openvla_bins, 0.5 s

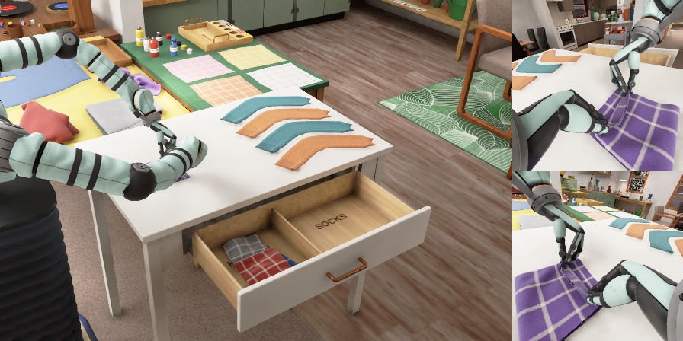R -248 1 1767, -57 58 58, 46 -37 81, 0, tips 12 33 106, 16 41 105, 4 41 107. L -303 -48 1834, -9 100 -3, -99 -10 -12, 0, tips 12 -32 106, 18 -41 105, 6 -43 107. Base. Camera 1853, 2 -84 -55

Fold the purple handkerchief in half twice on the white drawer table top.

128 127 128 128 128 128 0 128 128 128 128 128 128 128 128 128 128 128 130 128 128 128 0 128 128 128 128 128 128 128 128 128 128 128 128
